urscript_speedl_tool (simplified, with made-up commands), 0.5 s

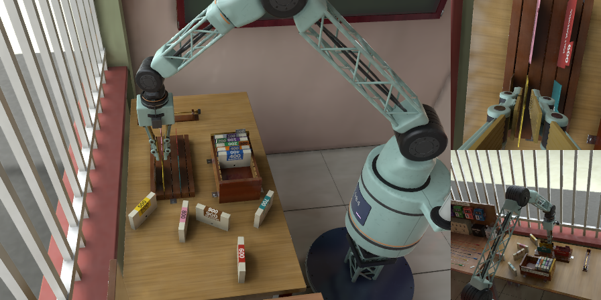R -211 1032 1061, 0 100 0, 99 0 14, 14. Base. Camera 1156, 2 69 72, 100 -2 0

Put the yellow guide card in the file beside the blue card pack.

speedl(in_tool([0.000, 0.000, 0.027, 0.00, 0.00, 0.00]), a=5)
rq_move(234)
set_base([0.000, 0.000, 0.000])
